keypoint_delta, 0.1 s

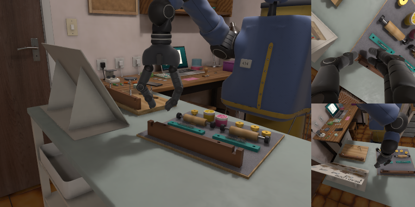R 16 217 731, 0 100 0, 99 0 -13, 27, tips 0 -26 176, 15 24 178, -15 25 178. Base. Camera 319, 0 29 96, 100 0 0

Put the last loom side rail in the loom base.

R519504469494500485503501512t500500500i500499500m500499500 B500500500
